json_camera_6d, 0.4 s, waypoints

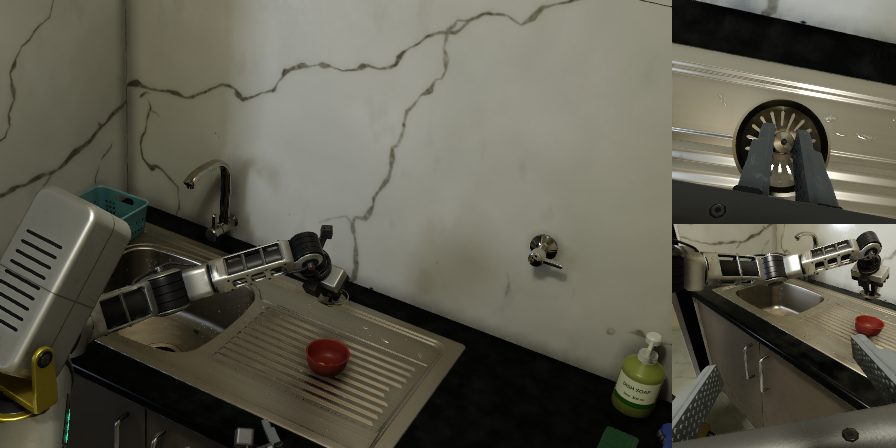R -160 325 1326, -29 -29 91, 93 -30 20, 110. L -11 151 1961, 23 47 85, 85 33 -41, 17. Camera 2021, 10 -87 -48
{"right": {"position": [-0.160, 0.325, 1.326], "rotation": [-0.216, -0.911, -0.352, 0.934, -0.298, 0.198], "gripper": 0.110}, "left": {"position": [-0.011, 0.151, 1.961], "rotation": [0.473, -0.818, 0.327, 0.850, 0.327, -0.413], "gripper": 0.017}}

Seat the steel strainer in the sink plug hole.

{"right": {"position": [-0.160, 0.325, 1.326], "rotation": [-0.217, -0.911, -0.352, 0.934, -0.299, 0.198], "gripper": 0.110}, "left": {"position": [-0.134, 0.141, 2.027], "rotation": [0.105, -0.930, 0.351, 0.993, 0.114, 0.006], "gripper": 0.010}}
